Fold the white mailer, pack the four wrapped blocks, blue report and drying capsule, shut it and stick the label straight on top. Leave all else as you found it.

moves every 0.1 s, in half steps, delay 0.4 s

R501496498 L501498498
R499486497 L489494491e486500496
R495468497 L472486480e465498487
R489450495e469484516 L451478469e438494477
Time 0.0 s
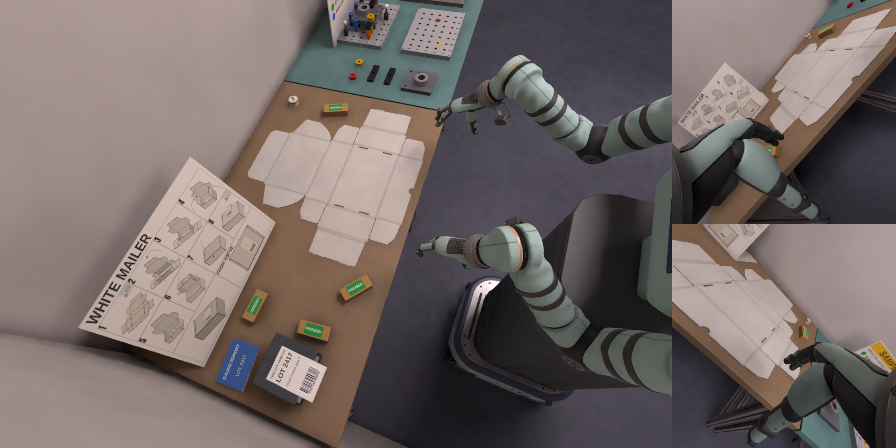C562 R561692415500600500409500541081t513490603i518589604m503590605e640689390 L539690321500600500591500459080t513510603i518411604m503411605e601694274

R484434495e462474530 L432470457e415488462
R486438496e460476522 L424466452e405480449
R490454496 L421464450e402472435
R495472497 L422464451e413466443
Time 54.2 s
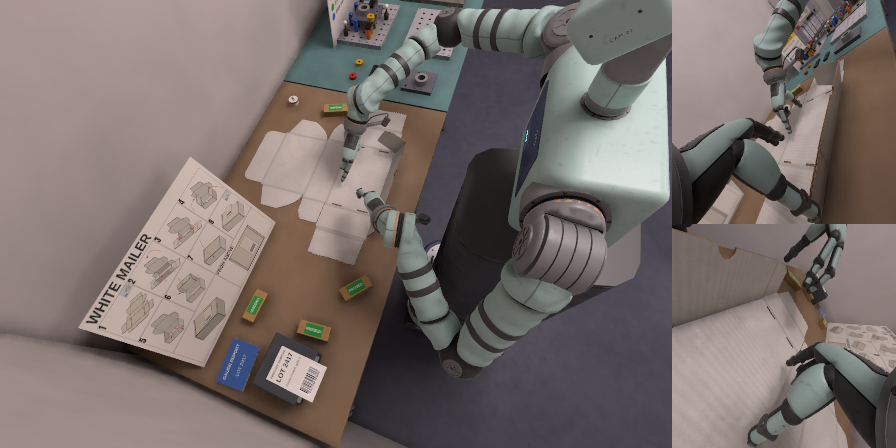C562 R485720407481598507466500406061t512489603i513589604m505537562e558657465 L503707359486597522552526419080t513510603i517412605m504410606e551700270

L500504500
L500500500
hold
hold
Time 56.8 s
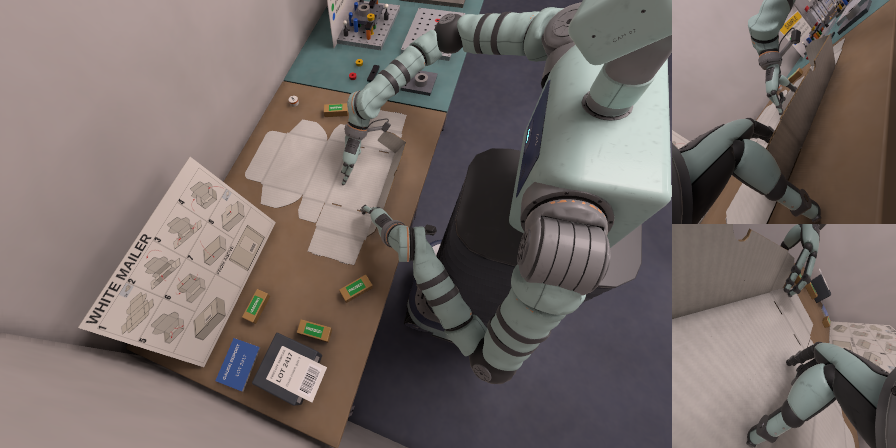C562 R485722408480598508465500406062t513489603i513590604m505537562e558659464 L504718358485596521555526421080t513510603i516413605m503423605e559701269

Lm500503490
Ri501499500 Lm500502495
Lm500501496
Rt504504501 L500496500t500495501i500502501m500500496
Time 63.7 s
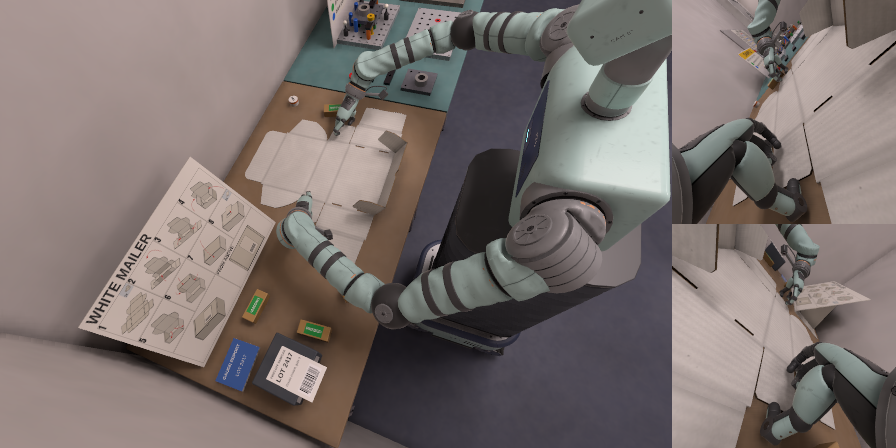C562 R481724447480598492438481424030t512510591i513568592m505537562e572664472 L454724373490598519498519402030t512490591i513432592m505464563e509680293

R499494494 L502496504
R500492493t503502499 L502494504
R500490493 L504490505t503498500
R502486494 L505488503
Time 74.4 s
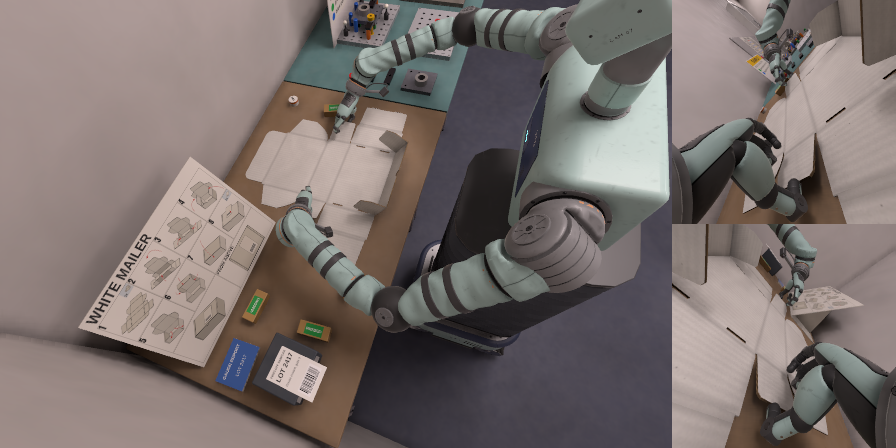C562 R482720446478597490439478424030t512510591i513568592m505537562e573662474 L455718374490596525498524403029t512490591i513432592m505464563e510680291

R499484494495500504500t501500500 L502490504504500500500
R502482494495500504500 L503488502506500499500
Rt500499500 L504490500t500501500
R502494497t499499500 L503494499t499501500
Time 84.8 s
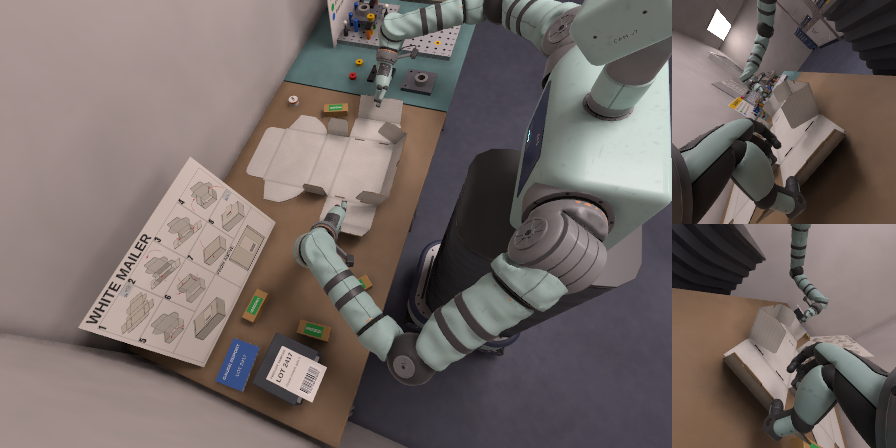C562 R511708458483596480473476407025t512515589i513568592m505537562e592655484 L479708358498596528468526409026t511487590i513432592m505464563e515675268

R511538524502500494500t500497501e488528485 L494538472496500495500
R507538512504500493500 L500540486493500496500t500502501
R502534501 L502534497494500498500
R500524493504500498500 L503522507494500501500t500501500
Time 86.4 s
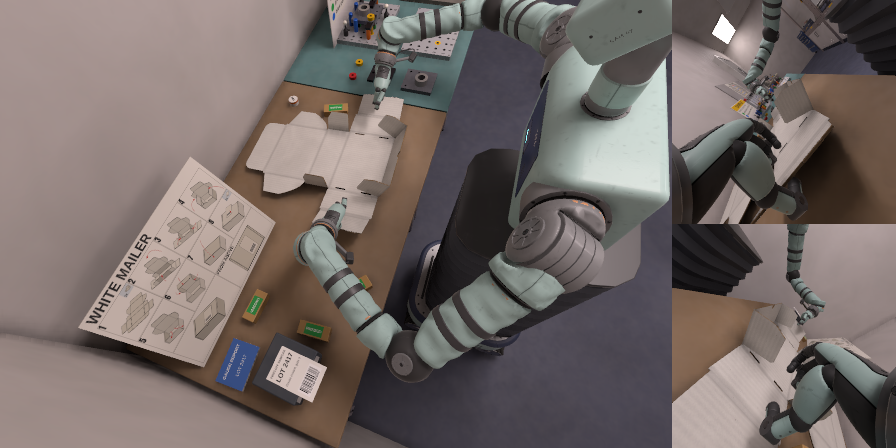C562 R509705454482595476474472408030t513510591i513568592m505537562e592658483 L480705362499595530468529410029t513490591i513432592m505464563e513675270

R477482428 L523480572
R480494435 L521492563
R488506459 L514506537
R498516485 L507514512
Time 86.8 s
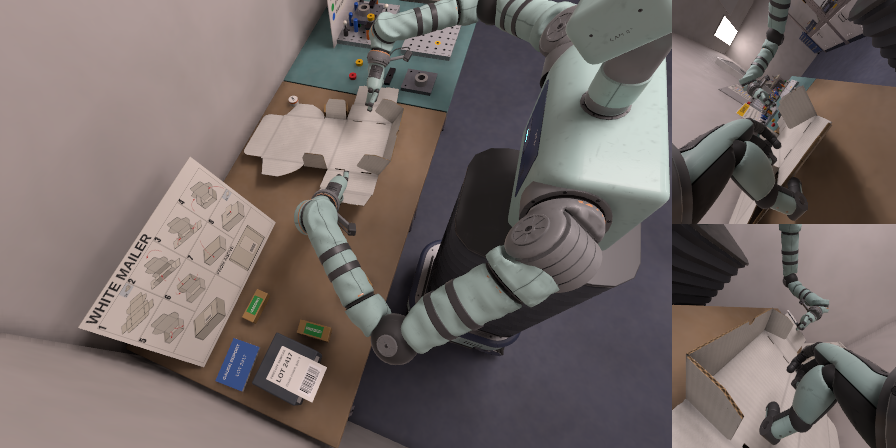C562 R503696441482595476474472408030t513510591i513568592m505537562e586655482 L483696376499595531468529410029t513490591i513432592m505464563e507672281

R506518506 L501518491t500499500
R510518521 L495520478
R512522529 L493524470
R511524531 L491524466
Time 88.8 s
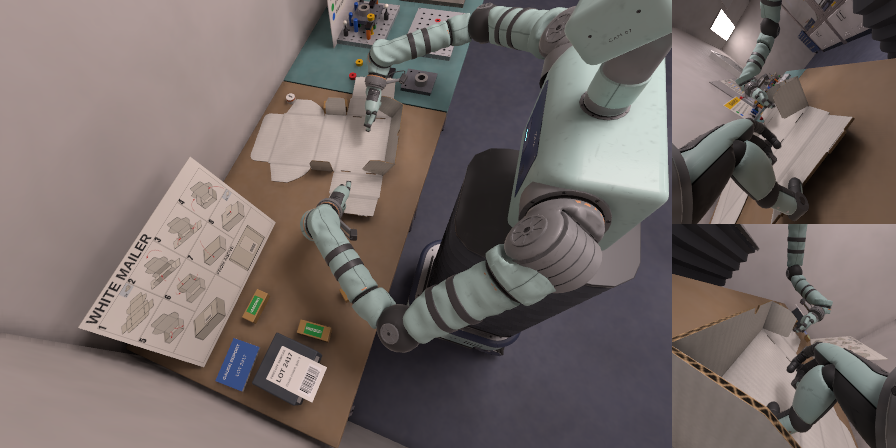C562 R503716442485596476473472408030t513510591i513568592m505537562e584664478 L482716375502596529469528409029t513490591i513432592m505464563e512680282

R509460515 L497460482
R511462516 L497460479500500500500
R507452512507502497500 L497452486492500502500
R500440504515504495500 L498442496485498505500
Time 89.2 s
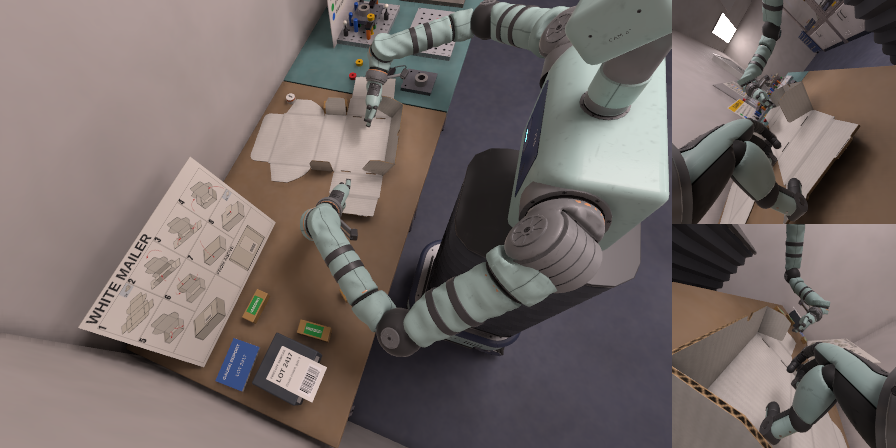C562 R504709443482595475474471408030t513510591i513568592m505537562e587661481 L482709374499595531468529410029t512490591i513432592m505464563e511677279

R496438495518506495500 L501438503482494505500
R498444489519506493500 L501444506482492505500
R498464492510504495500 L501466506489494502500
R499486497503502499500 L502486501
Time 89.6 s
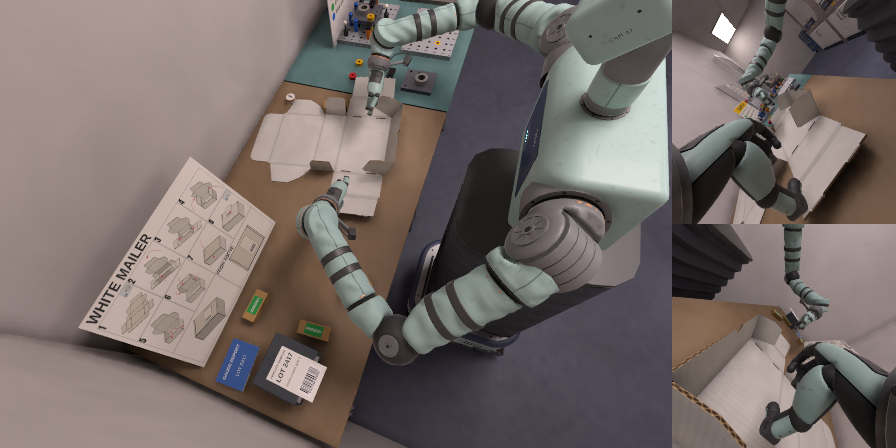C562 R505698447483597481472477407030t513510591i513568592m505537562e588654484 L481698371497597526469523408029t512490591i513432592m505464563e507670276

R501496498 L503496499
hold
R499498497t500498501i500503501
R486502491504496500500t500493507i500508508
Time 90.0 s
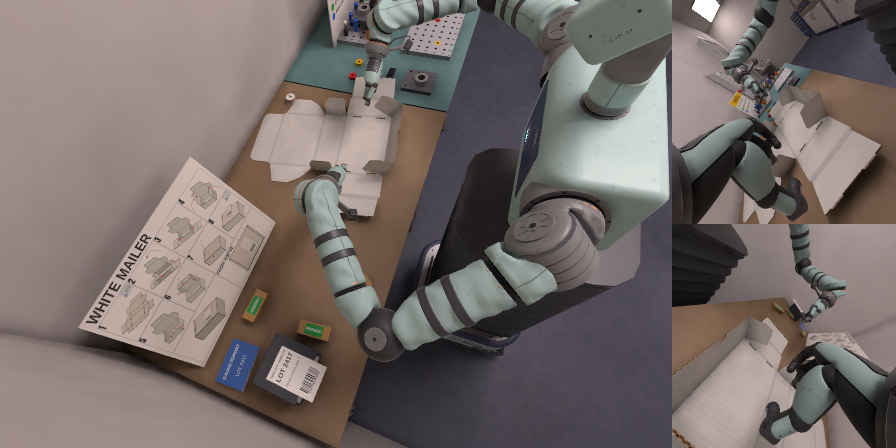C562 R504691446485598490468486406030t513510591i513568592m505537562e587647485 L480691371494598517472515405029t512490591i513432592m505464563e503663277

R470506483510492504500t500489512i500513514
R451510473513490506500t499484512i500516511
R438518467517488506500t500485506i501512504
R441536470517488506500
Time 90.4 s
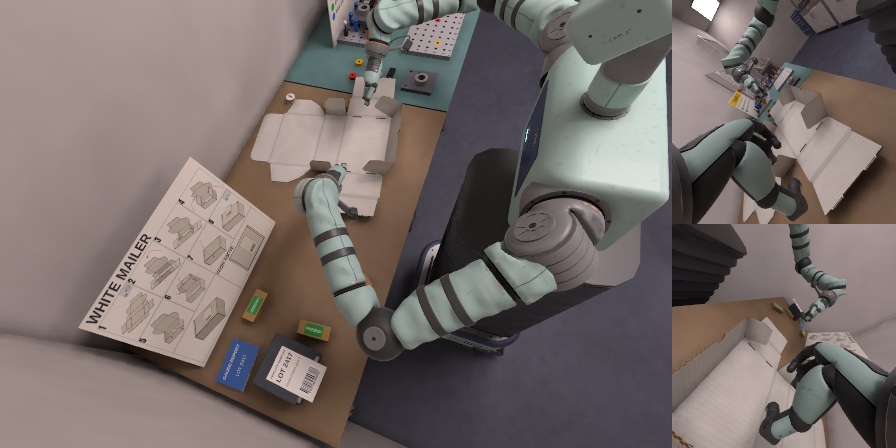C562 R503691445485598491469487406033t513508593i513572594m505537562e585648484 L481690372494598517472515405029t512490591i513432592m505464563e503663277

R456556477515490507500t500496499e449524465
R475570487508494505500
R493578496
R503574499
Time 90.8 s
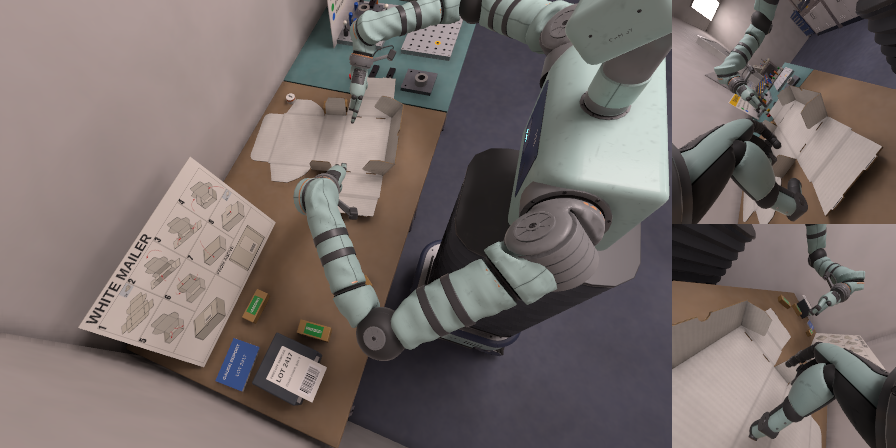C562 R489699439481598501479497402060t513490604i513589604m505537562e572651478 L480691371494598517472515405029t512490591i513432592m505464563e503663277

R503564499
R504548498502500501500
R504530498
R503522499
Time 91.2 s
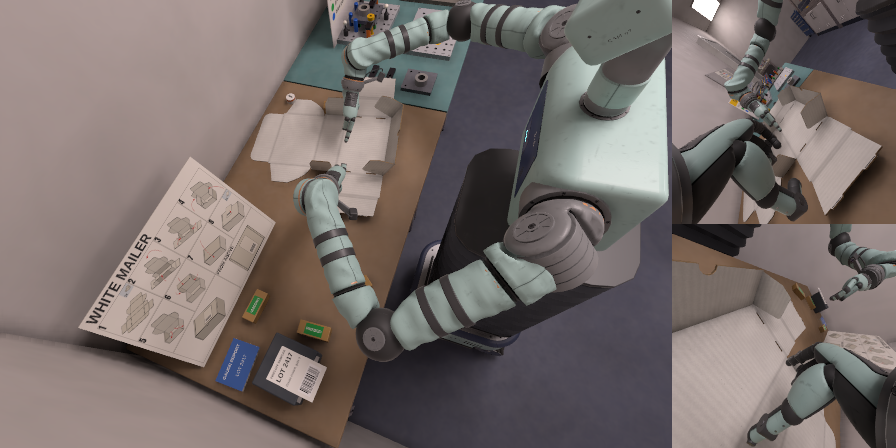C562 R487713438480598503481499402061t513490603i513589604m505537562e568659472 L481691371494598517472515405029t512490591i513432592m505464563e503663277

R502516497
R501510484
R498510466
R496508455i501500500
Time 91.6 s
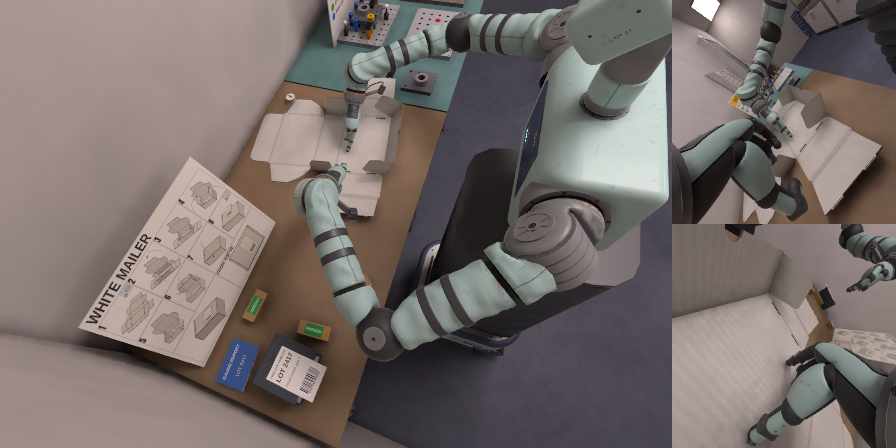C562 R487722438479598504481500402062t513489603i513589604m505537562e568664470 L481690371494598517472515405029t512490591i513432592m505464563e503663277

R494508449501502498500t502504502
R494508449501504498500t502506502
R497508448503504499500t503507503i503500501
R499508450503508499500t503508503
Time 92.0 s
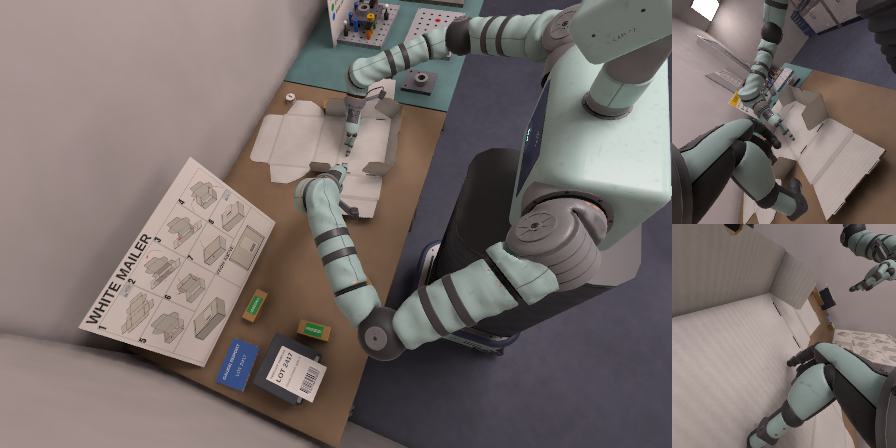C562 R486722432479598503481499402065t511485602i511589603m505537562e567665468 L481691372494598517472515405029t512490591i513432592m505464563e503663277

R499508450501510498500t504508503e488500490
R499508450501512498500i504499501
R499508450501514498500t505508503i504498501
R498508454501512498500t505508503
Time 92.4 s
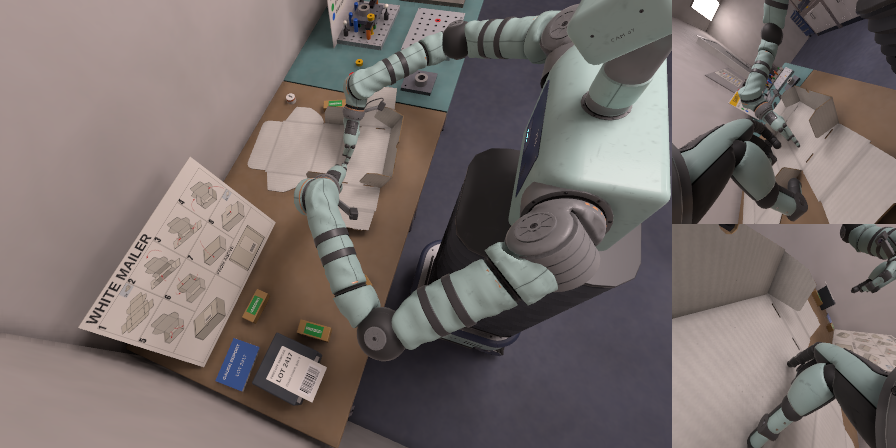C562 R485722421479598505477500403064t511487602i511590603m505537562e564666466 L481691371494598517472515405029t512490591i513432592m505464563e503663277

R501508461501510498500
R502508478t506509503i503496502
Ri502496502
Ri502495502
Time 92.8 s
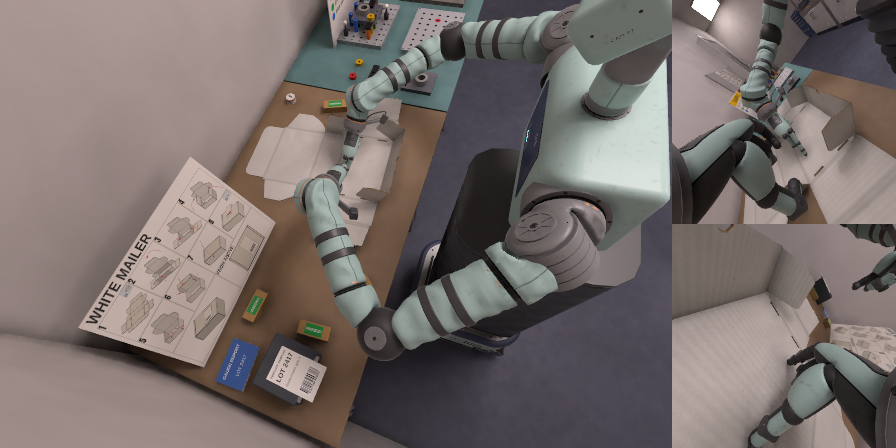C562 R484722411480598506468500405064t511488602i513591603m505537562e562665464 L481691372494598517472515405029t512490591i513432592m505464563e503663277

Rt506509503
R503506495t504508503i501494502 L501498498
R502486497t502510502i500490502 L498500492
R504460498t501512498i499485495 L496502483500502500500
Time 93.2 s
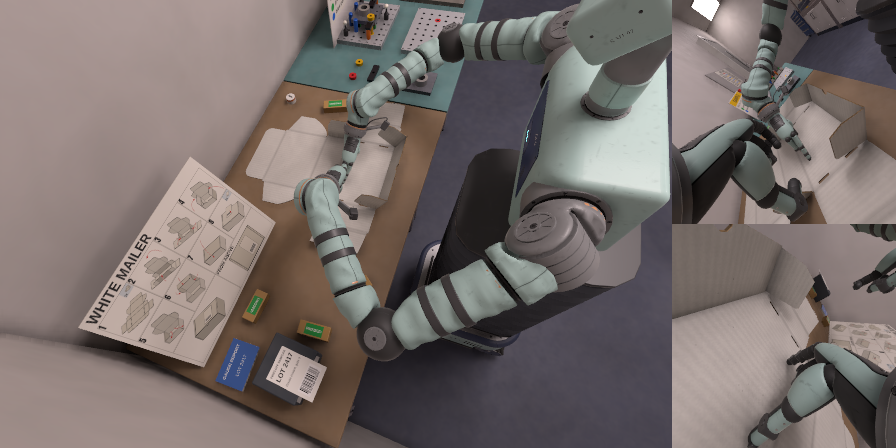C562 R484722409480598507466500406063t511488603i513591603m505537562e561665463 L481691372494598517472515405029t512490591i513432592m505464563e503663277

R501426498t500511493i499485489 L496506473
R505404503t500508492i500488486 L496508465500502500500
R516406520498500499500t500504495i500498494 L494510458
R527422543496500500500t495497492i500498496 L491514454502502501500
R537456569494498498500 L491516451500504500500
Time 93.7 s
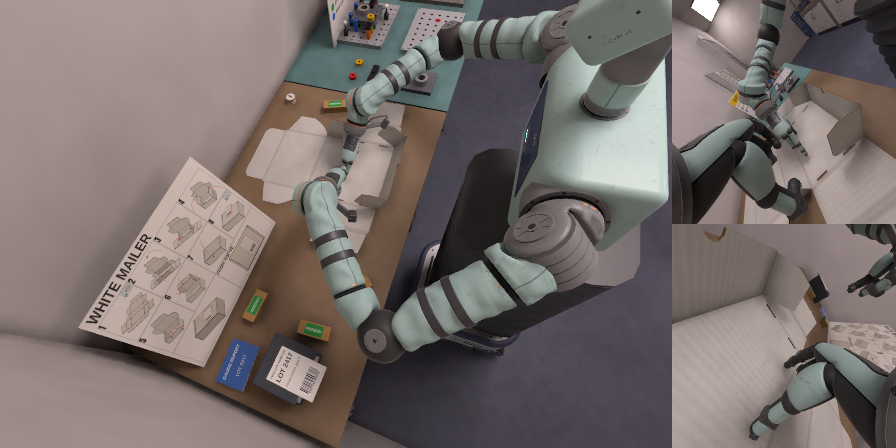C562 R484714409480598507466500406043t512500602i513574600m505537562e560661466 L479692368494598517471515405029t512490591i513432592m505464563e504663274

R547488587490496496500t499498487i500498498 L491516451
R550502593490496496500t499501493 L490518453500502500500
R551504594490498496500t500504495 L490522456500502500500
R552504593490498496500t500509500i501491498m500500499 L493532462498502499500
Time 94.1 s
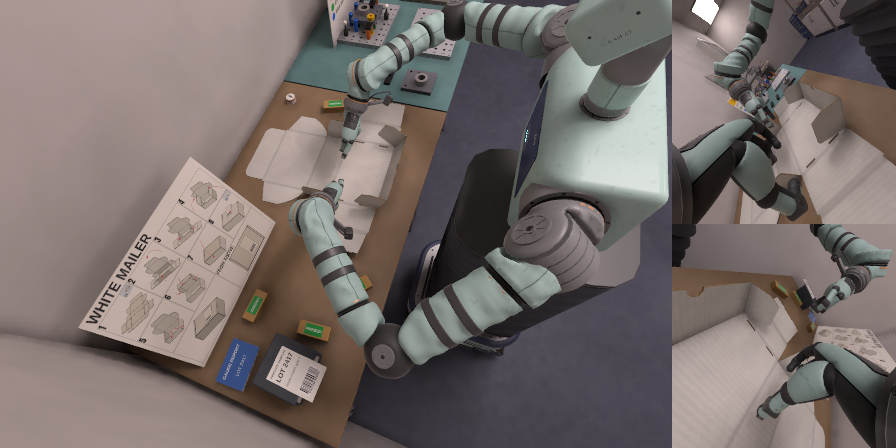C562 R488699415480598506466499406033t514508602i513570593m505537562e567652474 L478695359494598518470516406029t512490591i513432592m505464563e508664268

R552506593492496497500t500500499i500499500m499500500 L494540468499502497500
R550506593492496497500t500504499i500496499m500500499 L497544479499502497500
R550508593490498496500t500498498i499505501m500500501 L499548490
R548522588490498496500 L500548496499500497500
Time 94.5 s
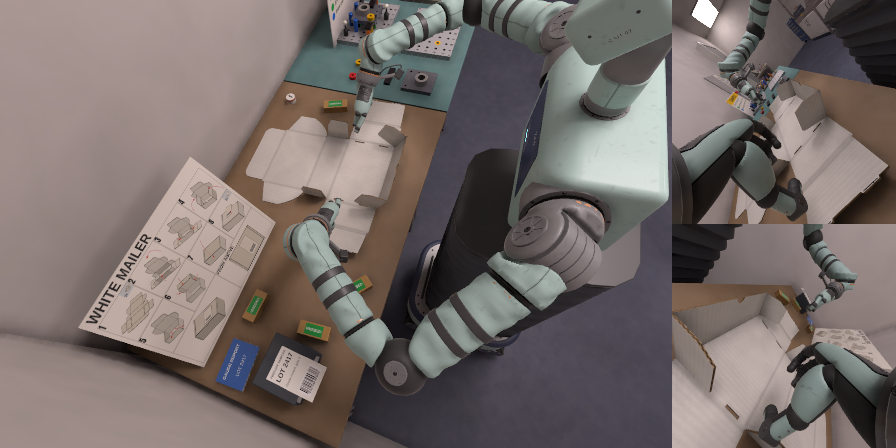C562 R499699435482598498468493406031t513509592i513569591m505537562e582652482 L475700349495598518468516407029t512490591i513432592m505464563e512665262

R542542576493498496500e521510501 L501546498498500496500
R526566552494498494500i500501500 L500538500
R513580527497500493500 L501530498498500499500
R506568509499500494500 L501522498
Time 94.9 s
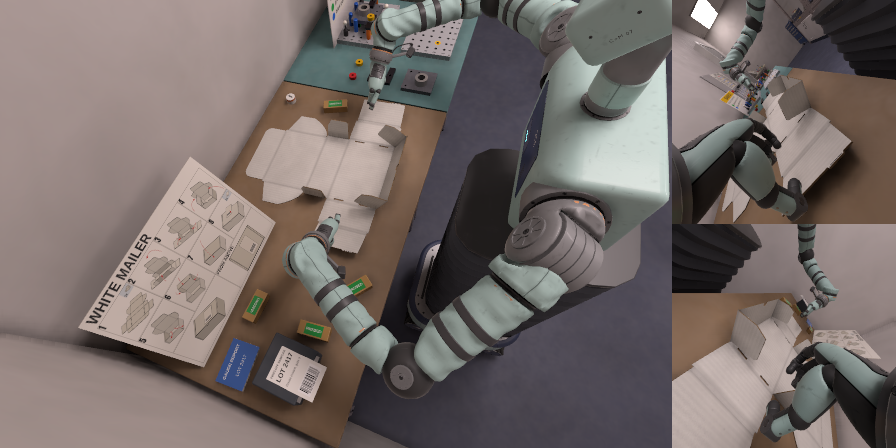C562 R511702458484598490470486406028t513511591i513567591m505537563e593652486 L474712345498598518468517407029t512490591i513432592m505464563e514670263

R503544502500500496500 L501512498
R503520499 L504504498
hold
hold
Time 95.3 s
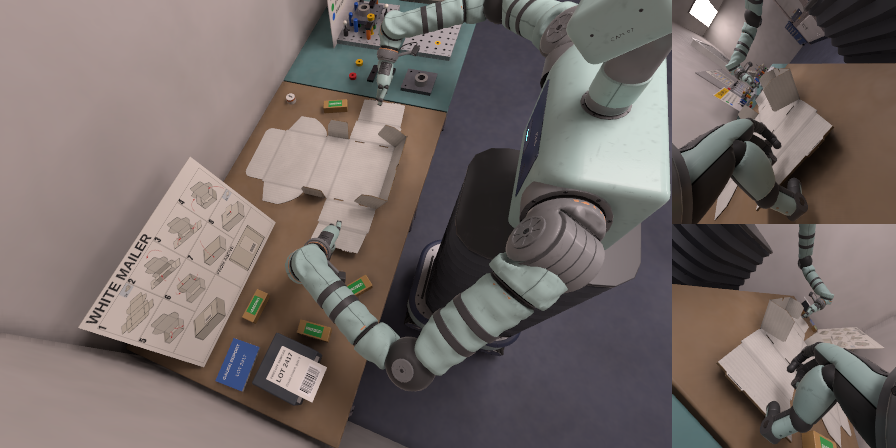C562 R514718465489598486470483406029t513511591i513568591m505537563e592659483 L474720345500599517468516407029t512490591i513432592m505464563e515673266

hold
R502508494496500502500 L502508504504500498500
R499518490492500502500 L504516509509500496500
R497512486492500502500 L504512512507500497500
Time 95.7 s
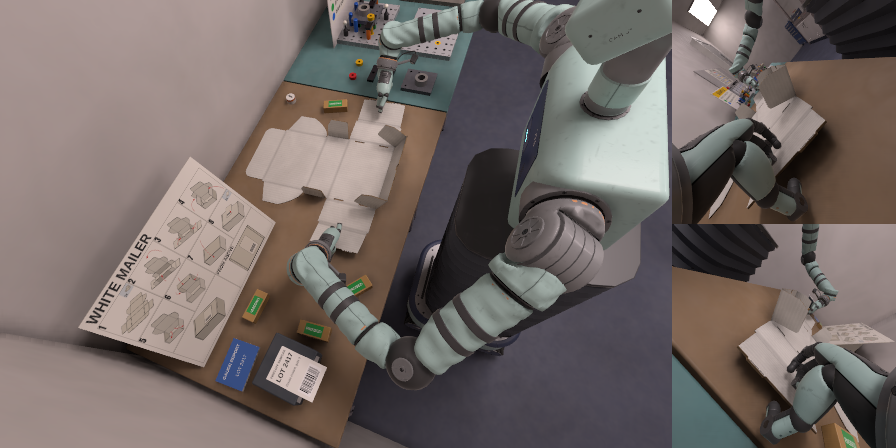C562 R515720466490599487470484406029t513511591i513568591m505537563e592660482 L475721345500599517468516407029t512490591i513432592m505464563e515674266

R496502483496500502500 L506504516504500498500
R496494481496500502500 L508496517503500499500
R495488478 L510488518504500500500
R496482483497500501500 L509480513
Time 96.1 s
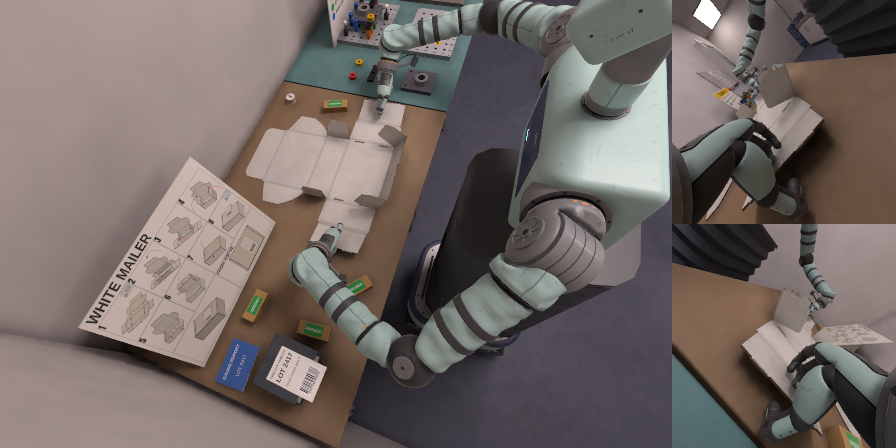C562 R514723464489598483470480407029t513511591i513568591m505537563e591663481 L475723347501598521468520407029t512490591i513432592m505464563e516676268

R499476490496500502500 L506476506506500499500
R500466493494500506500 L504468505509502501500
R499458490493500507500 L505460508511502502500
R496454481495500508500e506482509 L508452517510500504500
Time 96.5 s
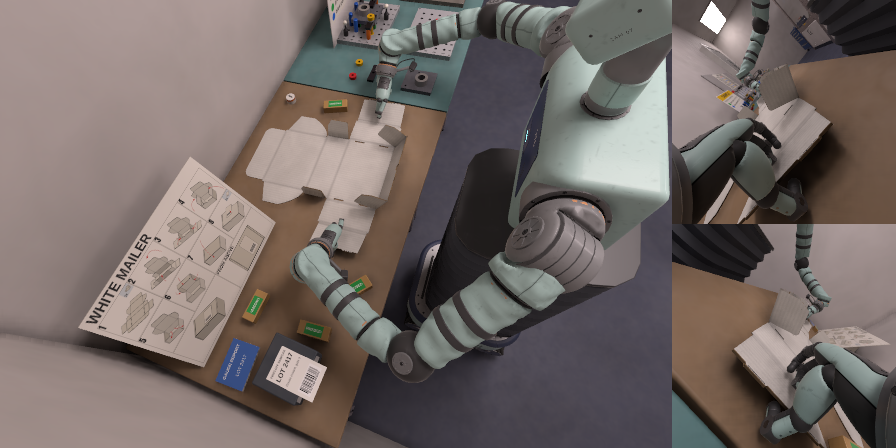C562 R513722460488597480470478407029t513511591i513568591m505537563e591663481 L476722351502597523468523408029t512490591i513432592m505464563e516677269

R493454474497498508500 L509452523507500504500
R496468481 L506470516t501500500
R500488493499500502500
L502496501
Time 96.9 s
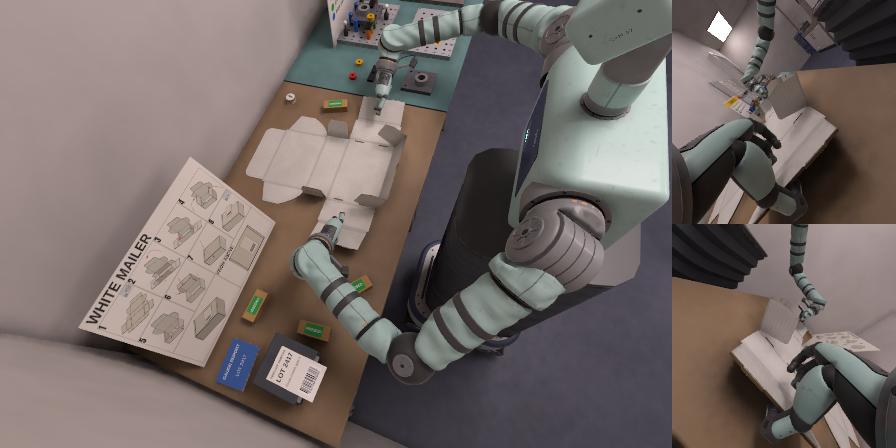C562 R512713457483596476471472408030t513510591i513568591m505537563e593660482 L477713354501595530467528410030t512490591i513432592m505464563e516676267

hold
R500492496t499500500 L503494502
R495474482 L506476516
R486456465 L509456534t499499499
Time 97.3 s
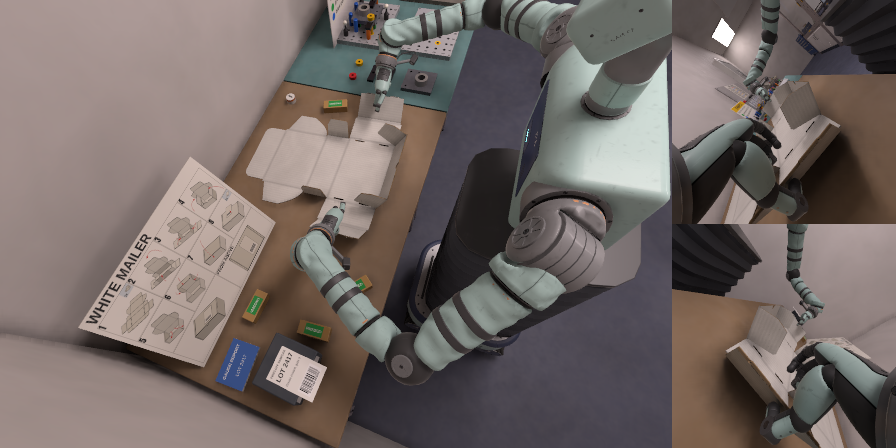C562 R511710455481595476473471408030t513510591i513568591m505537563e593659483 L478710356500595531467529410030t513490591i513432592m505464563e515675268

R480446449 L513446551
R473444438 L516444565
R470452429 L519452574e472494551
R469466426 L523464576
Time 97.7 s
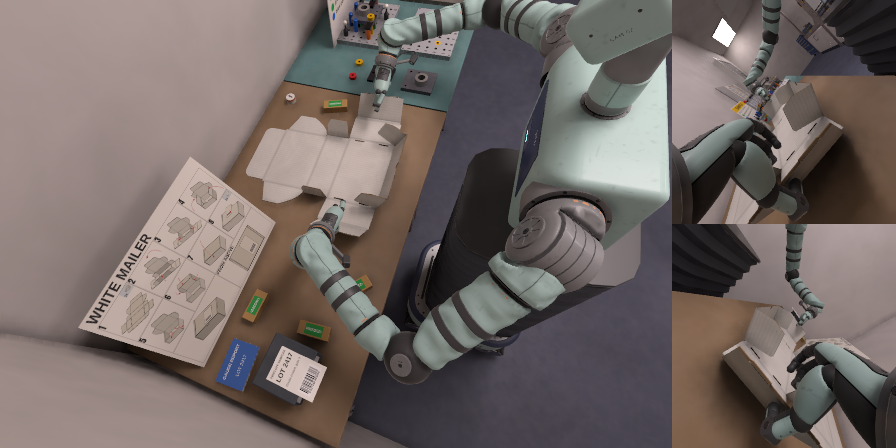C562 R509705451481595475473471408030t513510591i513568591m505537563e592657483 L479705360500595531466529410030t513490591i513432592m505464563e513673269

R474482429 L524480570
R480494435 L522494562
R488506459 L516508538
R498516485t501500500 L506516513
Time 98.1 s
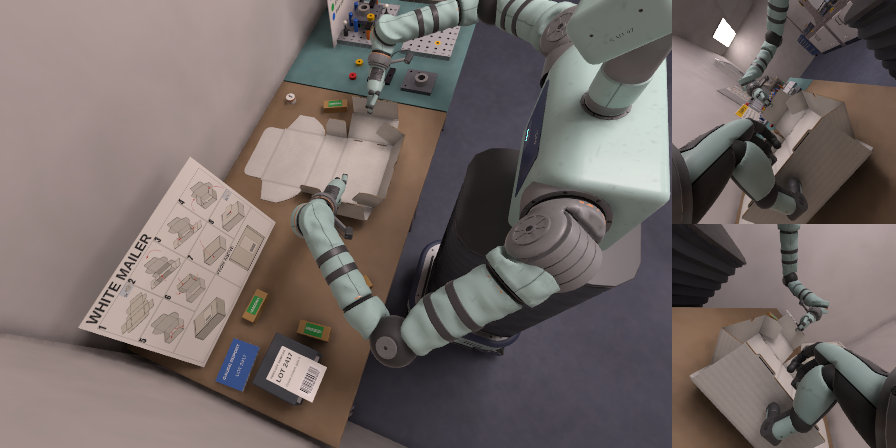C562 R503696438482595476472471408030t512510591i513568591m505537563e586655482 L482696374500595531467529410029t513489591i513432592m505464563e506671280

R506520506t501500500 L499520490
R509522520 L493522477t501501500
R511524528 L490524467
R511526531e512504503 L489528465t501502500
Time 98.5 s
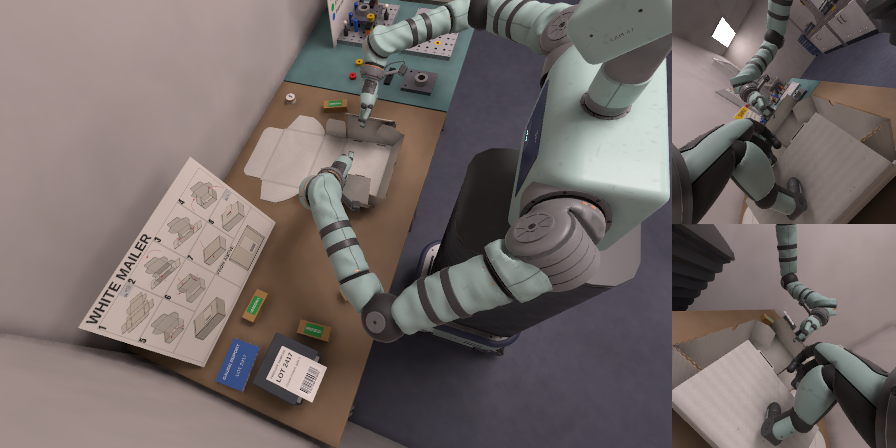C562 R500696427482595476473471408030t512510591i513568591m505537563e581657480 L485696385500595531466529410028t512489590i513432592m505464563e505672287

R512526529t501500500e512506503 L492528469
R510524525 L492528471
R509524523 L492528476
R508524517 L494526480t501501500
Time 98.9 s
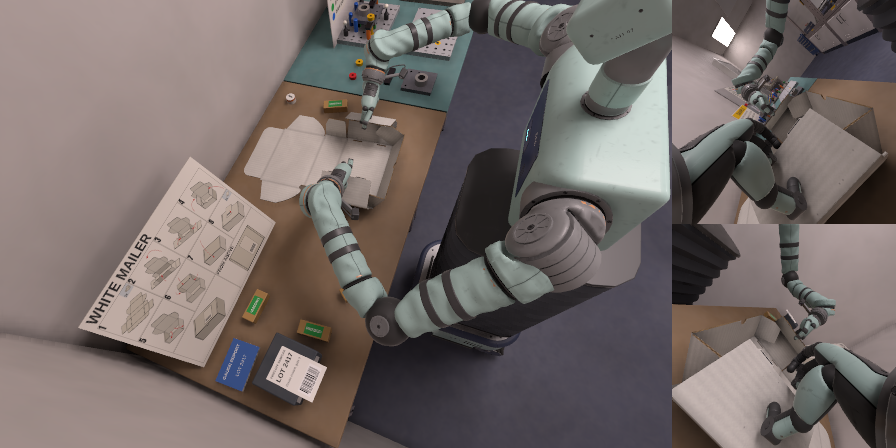C562 R501701432481595475473471408030t512510591i513568591m505537563e584659481 L484701380500595531466529410029t512489590i513432592m505464563e508675282

R507524512 L498526485
R505524508 L498524489
R502524504499502497500 L500522493499500497500
R502522501500502496500 L502522497498500496500
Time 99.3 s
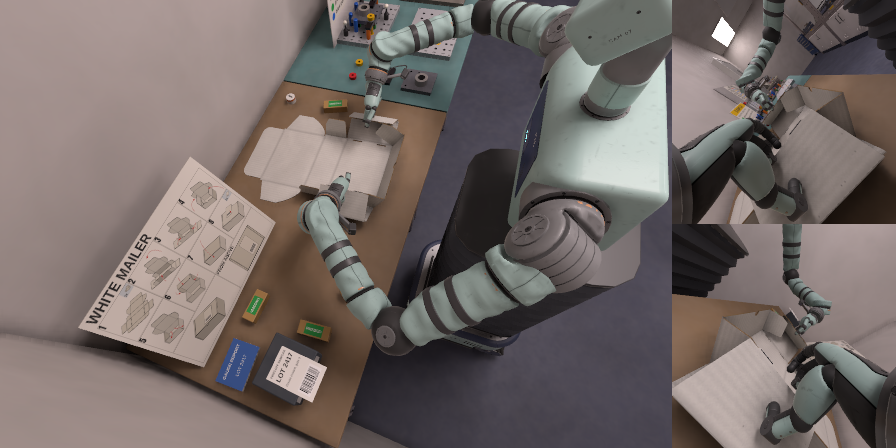C562 R503707438481595475473471408030t513510591i513568591m505537563e586661480 L482707375500595531466529410030t513490591i513432592m505464563e510677280

R501518498502500497500t501499500 L502520501497500498500
R500514496502500497500 L502514504496500500500t501499500
R500506496 L503506502t500499500
R501498498 L503498499
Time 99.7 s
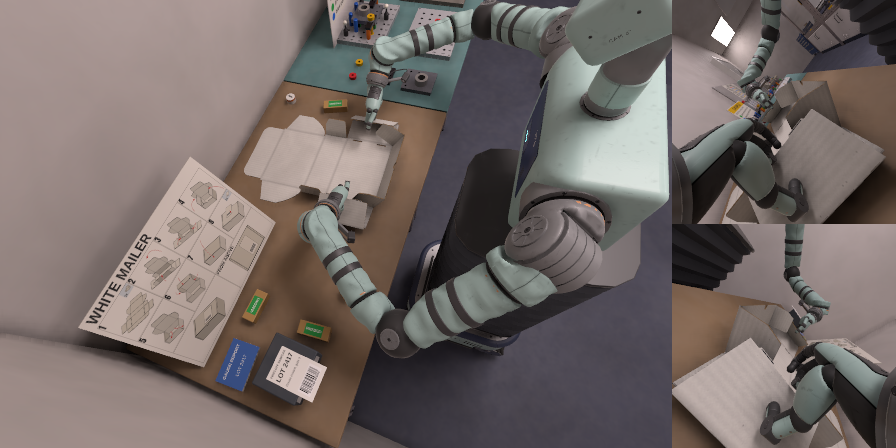C562 R504713440483595475472471409030t513510591i513568591m505537563e586664479 L481713373501595531467529410030t513491591i513432592m505464563e512679280

R502482501500500504500 L500484496503500502500
R505468503498500506500 L500470493506500502500
R506460506 L501460491505500503500
R506458509501500503500 L498458489
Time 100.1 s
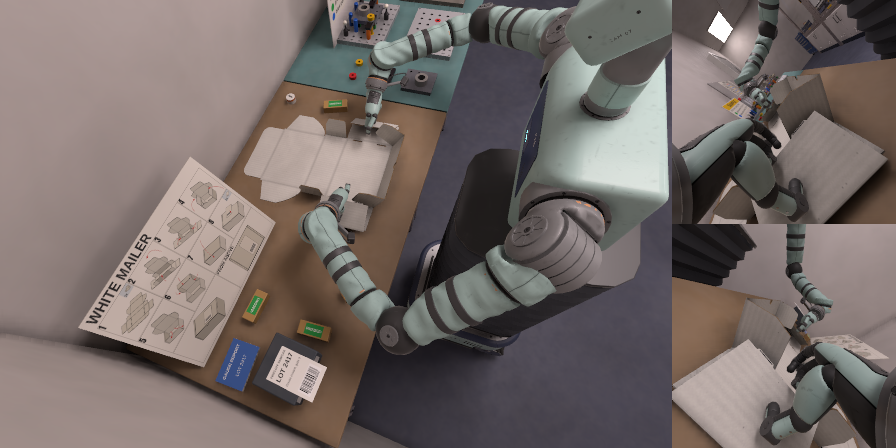C562 R504716439485596476471473408030t513510591i513568591m505537563e585664478 L481716373502596528467527410030t513490591i513432592m505464563e511679281

R508460514t499500500 L497460482
R510460518 L498462477
R507452512507500497500t499501500 L497452486493498503500
R501442503513504494500e493450515 L496442495485496505500
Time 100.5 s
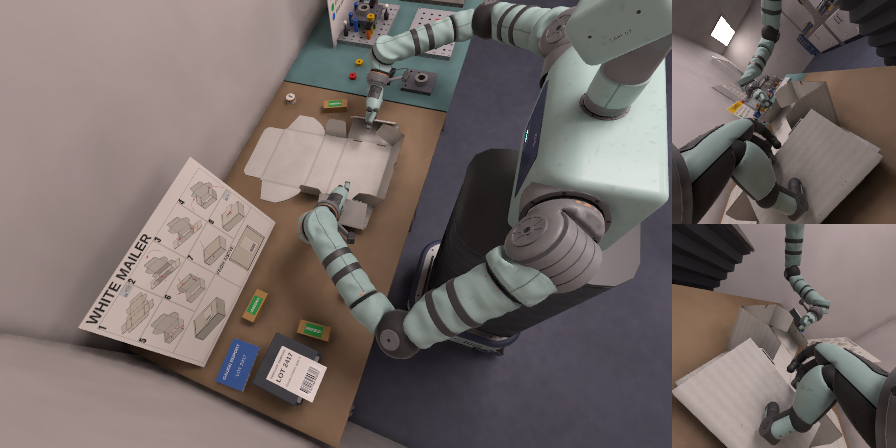C562 R504709441482595476472472408030t514510591i513568591m505537563e587661481 L481709372500595531466529410030t513490591i513432592m505464563e511677278

R496438495518506495500e490444512 L500440504482494505500
R496444491518508495500 L502444508482494505500
R500466493510506495500 L504464505489496502500
R500488496 L502486501
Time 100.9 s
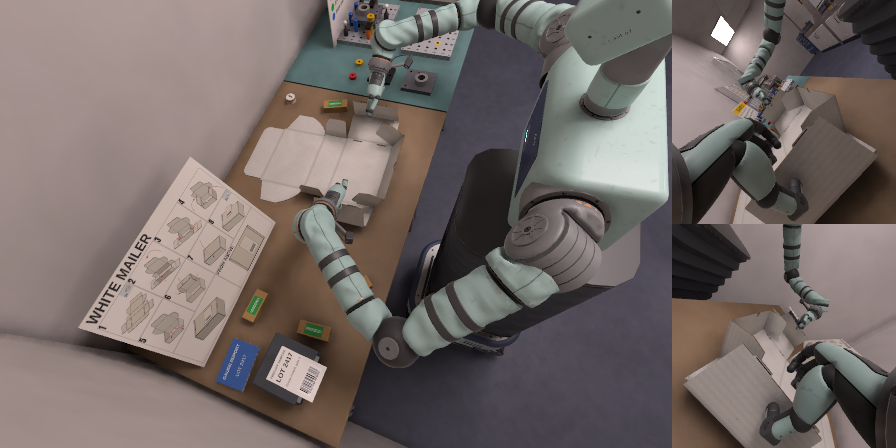C562 R505698444483597481470477407030t513510591i513568591m505537563e588653484 L480698368497597526467523408030t513490591i513432592m505464563e507669274

hold
L501498498500500500500
R503496499
Lt500501503i499498504
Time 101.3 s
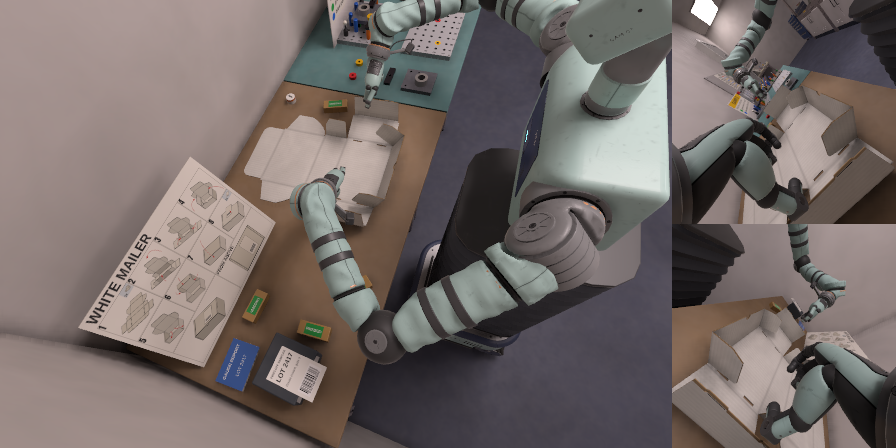C562 R505691443485598491466486407029t513511591i513568591m505537563e587646485 L480691369494598517470515406030t513490591i513432592m505464563e503662276

Lt501506509i499491510
Lt501513512i500484512
Lt499518510i501485509
Lt500515505i502489503
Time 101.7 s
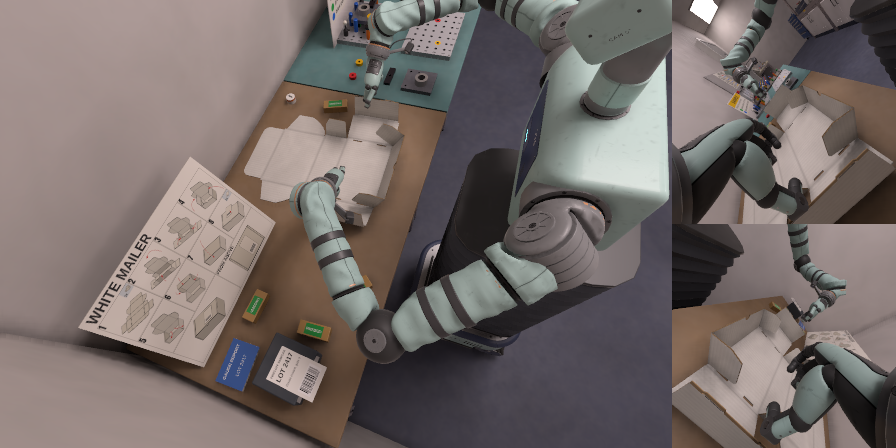C562 R504691443485598490466486407029t513511591i513568591m505537563e587646485 L479691369494598517470515406031t513491592i512430594m505464563e503662276

Lt500508501i501495500
Lt499503499
hold
Lt499501500
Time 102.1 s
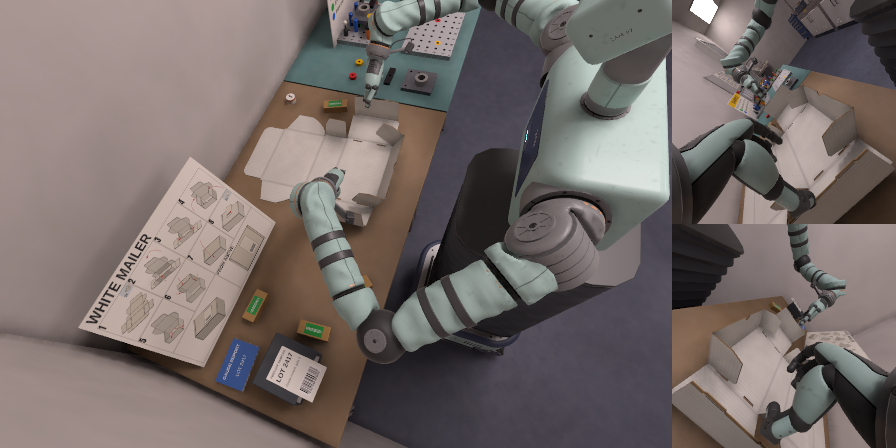C562 R504691443485598490466486407029t513511591i513568591m505537563e587646485 L479691369494598517470515406058t513508604i513412604m505464563e503662276

Rt501498503i500503505m500500503
Rt501493509i501509511m499504518
Rt501486513i502516513m498524537
Rt499482510i503514509m499544538
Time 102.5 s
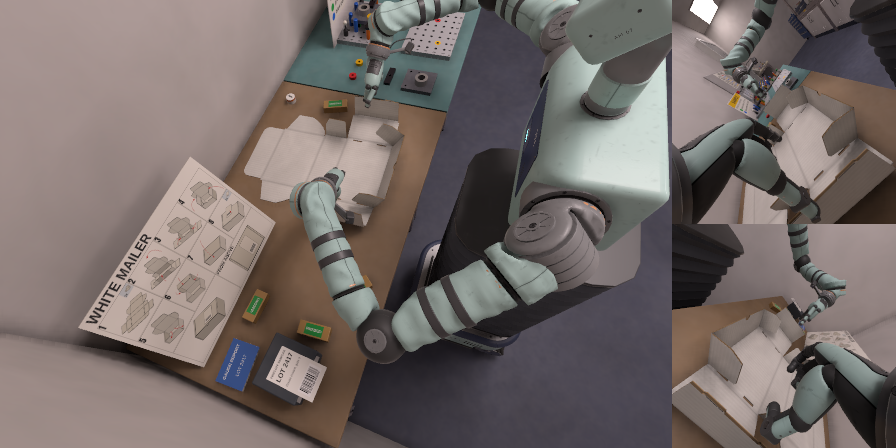C562 R504691443485598490466486407029t513511591i513568591m505537563e587646485 L479691369494598517470515406060t512510603i513411604m505464563e503662276

Rt500486505i504511503m499545525
Rt499492500m500534508
Rm500518500
hold
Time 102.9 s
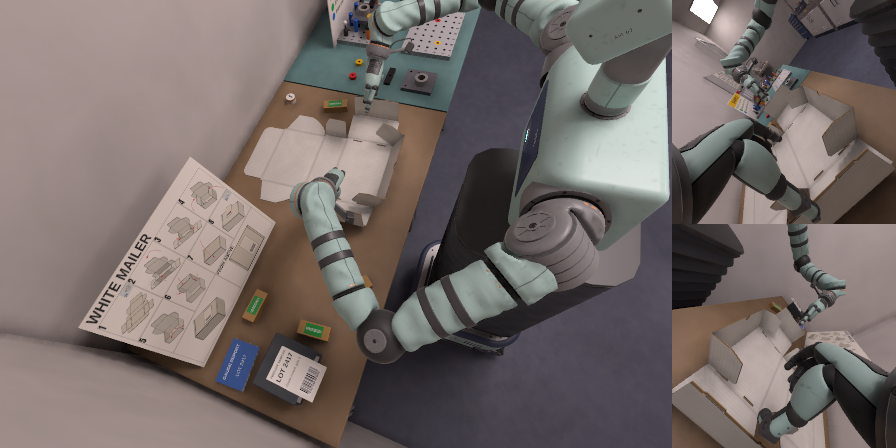C562 R504691443485598490466486407059t514498603i514585605m504554598e587646485 L479691369494598517470515406061t512511603i513411604m505464563e503662276

R500498496t500499500 L500498500499500502500t500493501i499503501
R500498486m500501500 L492498509495500504500t500487501i499508501
R498498473503498499500 L481496519491498506500t500484501i500511501
R496500457505498496500 L475496524491498506500t500487500i500512500
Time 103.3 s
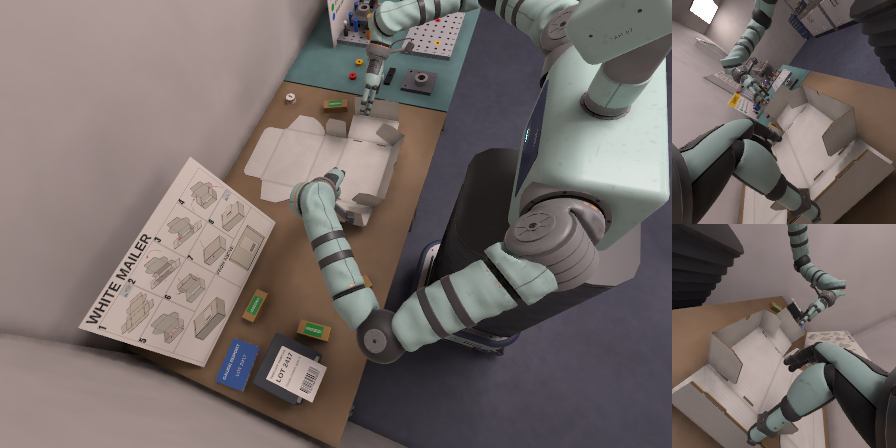C562 R504691443485598490466486407081t513490603i517587605m504589605e587646485 L479691369494598517470514406061t512511603i513411604m505464563e503662276

R496500443505500496500 L475496524490500508500t500488500i500512500
R495500433505500496500 L475496524490500508500t500486500i500513500
R496500429503498495500 L475496524490500508500t500492500i500513500
R496500429503498495500 L475496524491498511500t500495500i500512500
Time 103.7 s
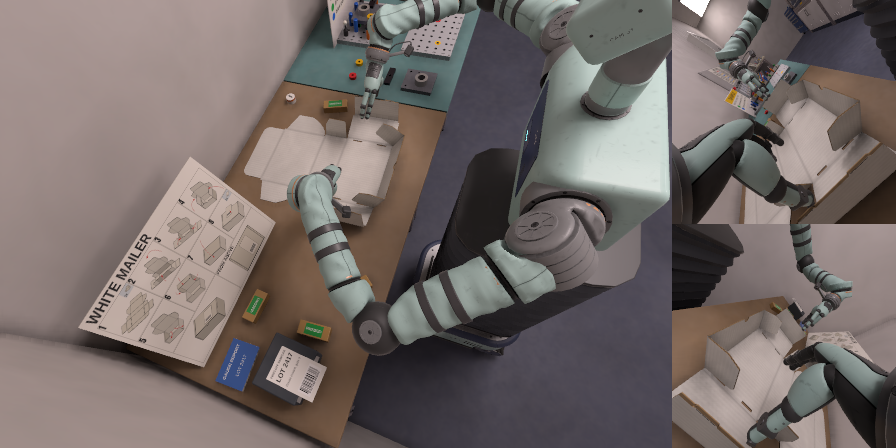C562 R504691436487599492467489406081t513489603i517587605m504590605e584646484 L474691374490599511470507405038t513494604i513424605m505464563e500660281

R493500429505498496500 L473498523489498510500t500498500i500505500
R494500427505498496500 L473496523490500508500i500504500
R495500430505500496500 L475498524490500508500t500497500
R495504430505500496500 L475500524492498509500t500499500i501500500
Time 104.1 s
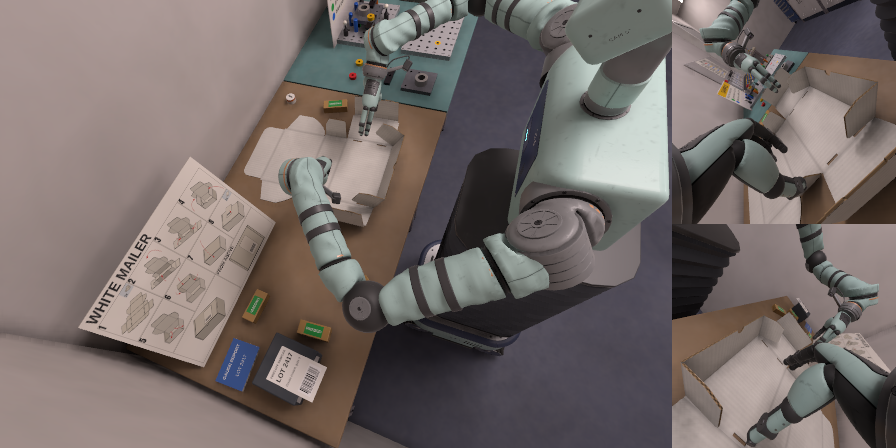C562 R502692421491600496467493406081t513489603i517587605m504590605e576647481 L468691379484599503470498404021t512485604i513438605m505464563e497657290

R495510433505498496500 L476502523492498509500t501490498i501510498m500500499
R497528446503498495500 L478510519492500509500t500498500i500501500m500499500
R498546458 L481518519493500507500t501491498i501509498m500500499
R501558477500500500500 L488526516t502480494i503519494m500500498
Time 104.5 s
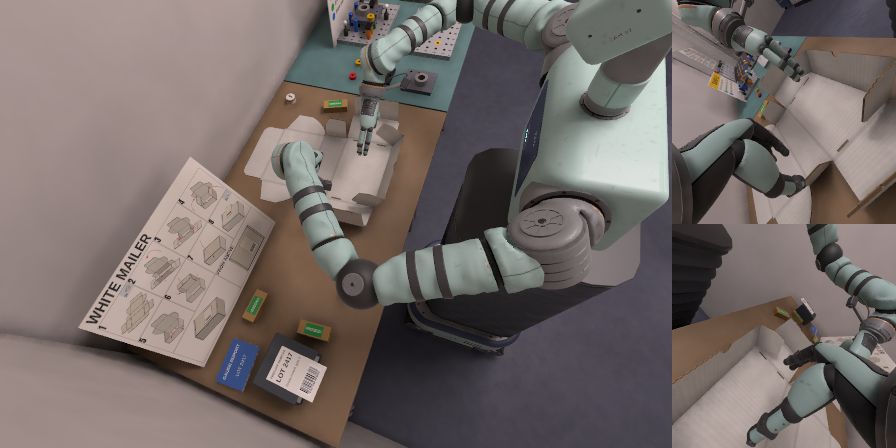C562 R501694405495600500468498405081t513489603i517587605m504590605e566647475 L461691384479598495471489405018t513483604i513440605m505464563e495654300

R502562494e499534487 L494528510498500503500t500502501i500497501m500500501
R503564499 L496532507i498492502m500500501
R503562499 L497532505
R503550499 L497532501
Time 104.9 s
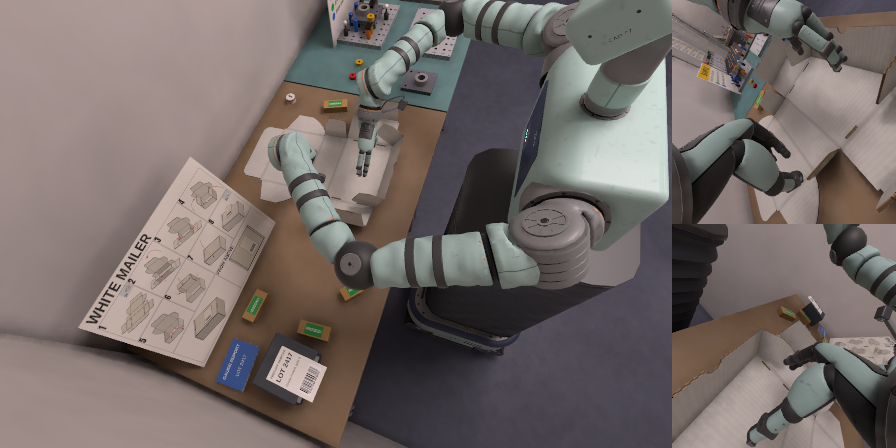C562 R500703398497600501468500405081t513489603i517587605m504590605e560653469 L457696388476597491472484405004t514473603i514450603m505464561e495654307

R503538499 L497530498
R501526498 L497528498i500499500
R503518499 L495526497
R503514499 L495522497
